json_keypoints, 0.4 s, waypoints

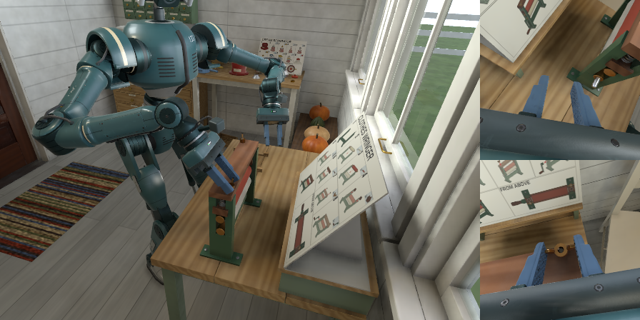R 589 -249 975, 61 27 -75, 40 -92 0, 39. L 486 103 914, 45 -45 -77, -71 -70 -1, 32. Base. Camera 936 -658 1360, -53 67 -51, 77 64 4
{"right": {"points": [516.3, -280.8, 1065.0, 577.7, -221.7, 975.6, 601.1, -275.4, 975.3]}, "left": {"points": [431.5, 157.1, 1006.4, 467.3, 84.3, 914.2, 504.5, 121.0, 914.4]}, "base": [0.0, 0.0, 0.000]}

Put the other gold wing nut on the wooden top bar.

{"right": {"points": [515.9, -280.8, 1060.8, 575.5, -216.7, 971.6, 603.2, -280.5, 971.4]}, "base": [-0.1, 0.0, 0.000]}
